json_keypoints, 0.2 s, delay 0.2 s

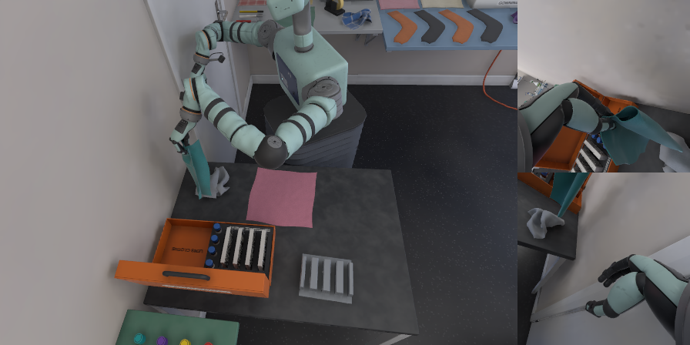R 424 -181 223, 0 0 -100, 89 47 0, 36, tips 13 15 104, 18 63 105, 4 64 105. L 549 188 299, 3 2 -100, -85 -52 -4, 0, tips 12 -31 105, 18 -41 105, 2 -38 105. Base. Camera 488 880 1010, -15 -58 -80, -93 35 -8
{"right": {"points": [424.9, -180.5, 342.9, 399.5, -193.8, 223.1, 449.2, -167.7, 222.8], "thumb": [13.0, 14.9, 104.4], "index": [17.6, 63.1, 105.3], "middle": [3.7, 64.1, 105.1]}, "left": {"points": [545.1, 186.2, 418.6, 540.6, 183.2, 298.3, 557.7, 193.6, 299.0], "thumb": [11.8, -30.7, 105.4], "index": [17.6, -40.7, 105.0], "middle": [2.3, -37.7, 105.0]}, "base": [0.0, 0.0, 0.000]}

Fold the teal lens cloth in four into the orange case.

{"right": {"points": [424.6, -180.6, 343.0, 399.2, -194.0, 223.1, 449.2, -167.7, 222.9], "thumb": [13.1, 14.6, 104.4], "index": [17.6, 63.3, 105.4]}, "left": {"points": [566.8, 218.5, 404.7, 568.1, 219.1, 284.3, 582.3, 233.0, 286.2], "thumb": [15.6, -55.6, 94.5], "index": [15.8, -26.2, 97.5], "middle": [3.7, -31.3, 101.8]}, "base": [0.1, -0.1, 0.000]}
